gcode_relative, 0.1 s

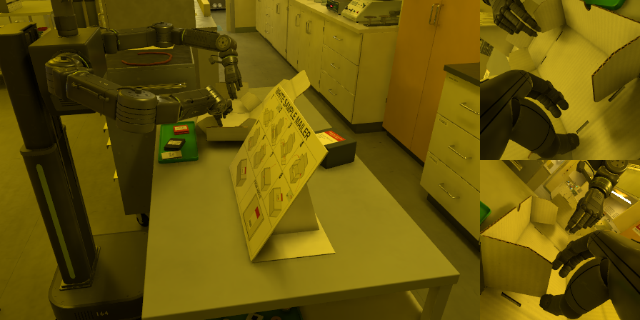R 526 -82 68, 19 31 -93, 24 91 35, 31, tips 13 17 104, 20 61 105, 6 60 105, -8 34 52, -18 33 48. L 603 141 77, 24 4 -97, 17 98 8, 29, tips 13 -18 104, 20 -61 105, 6 -59 105, -8 -34 52, -19 -33 47. Base. Camera 404 -1365 621, 12 86 -49, 99 -15 -2

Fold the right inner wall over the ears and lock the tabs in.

T1 G91 G1 X-1.9 Y-9.0 Z12.5 A-0.1 B-0.6 C-0.5 S28.2
T2 G91 G1 X-3.0 Y3.2 Z12.7 A-2.0 B2.4 C1.6 S28.4
